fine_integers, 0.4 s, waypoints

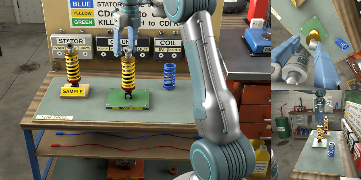R 607 100 243, 0 0 -100, 34 -94 0, 48. Base. Camera -538 370 777, 83 -21 -52, -24 -97 0
60730,10045,24304,30901,5464,-26,4769,0,0,0

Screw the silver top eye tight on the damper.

61385,8962,24283,30592,6961,-33,4769,24,18,1
